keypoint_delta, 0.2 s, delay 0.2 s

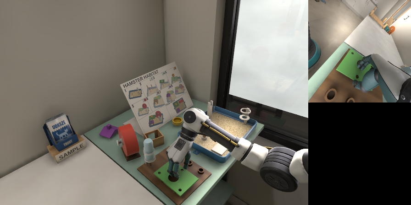R 58 648 569, 0 100 0, -75 0 -67, 38, tips 15 20 124, 24 72 125, 7 72 125, -10 41 60, -21 40 54. Base. Camera 689, -4 50 87, 100 7 0

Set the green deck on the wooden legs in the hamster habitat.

R538449480495499483505499520t502526493i499486497m499487496r500501497l500501498
